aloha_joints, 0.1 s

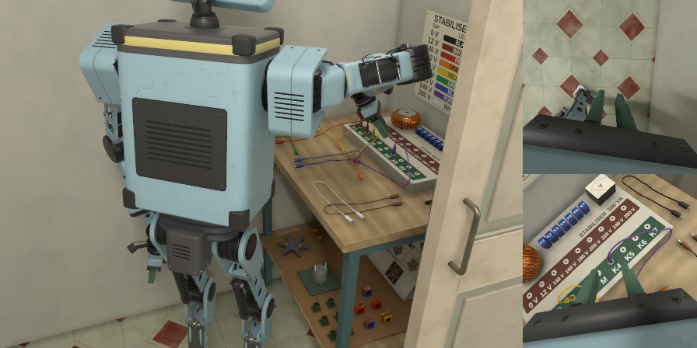R joints 104 47 -119 95 -115 88 -44, 483 -415 946, 6 -56 -83, -99 -12 0, 40. L joints 31 25 -123 62 29 -41 33, 34 288 474, -15 21 -97, 88 47 -4, 20. Torso joints 509. Base. Camera -1054 -537 1682, 80 30 -52, 34 -94 -2
[0.539, 0.434, -2.151, 1.089, 0.510, -0.712, 0.580, 0.18, 1.810, 0.823, -2.077, 1.651, -2.005, 1.529, -0.760, 0.36, 0.509, 0.000, 0.000, 0.000]

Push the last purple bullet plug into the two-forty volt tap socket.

[0.539, 0.434, -2.151, 1.088, 0.512, -0.712, 0.579, 0.18, 1.825, 0.905, -1.968, 1.650, -1.815, 1.493, -0.766, 0.49, 0.509, 0.000, 0.000, 0.000]
